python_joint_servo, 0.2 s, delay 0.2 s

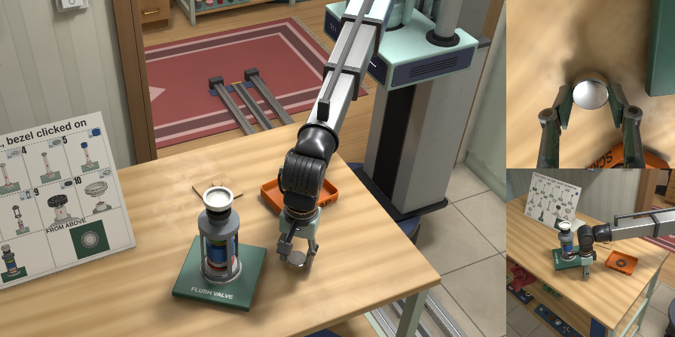R joints -47 86 167 167 0 -86 0, 591 577 26, 0 0 -100, 73 -69 0, 42. Torso joints 625. Camera 1029 1316 1021, -31 -68 -66, -91 41 1
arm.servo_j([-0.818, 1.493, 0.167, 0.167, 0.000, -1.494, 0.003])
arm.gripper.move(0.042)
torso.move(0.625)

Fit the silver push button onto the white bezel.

arm.servo_j([-0.814, 1.535, 0.166, 0.166, 0.000, -1.536, 0.005])
arm.gripper.move(0.034)
